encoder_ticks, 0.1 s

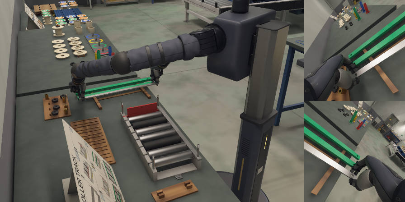R joints 66 -1 -94 88 31 -98 109, 489 90 55, 0 0 -100, 94 -34 0, 13, tips 15 31 125, 24 59 126, 6 60 125, -10 40 61, -21 39 55. L joints 72 59 -93 54 118 -37 -40, 631 492 54, 0 0 -100, -94 34 0, 13, tips 15 -32 124, 24 -60 126, 6 -60 126, -10 -41 60, -21 -40 55. Torso joints 769. Base. Camera -685 1202 830, 64 -59 -49, -68 -73 -2
2797,2034,974,3045,2402,929,3292,13,15,31,125,24,59,126,6,60,125,-10,40,61,-21,39,55,2862,2714,991,2663,3385,1622,1595,13,15,-32,124,24,-60,126,6,-60,126,-10,-41,60,-21,-40,55,769,0,0,2048

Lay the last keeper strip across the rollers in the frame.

2843,2039,1029,3096,2444,862,3269,1,16,44,121,23,51,124,6,55,123,-10,40,58,-21,39,53,2947,2756,975,2730,3328,1568,1673,0,16,-43,121,23,-54,124,6,-55,123,-10,-41,58,-21,-39,54,771,0,0,2048
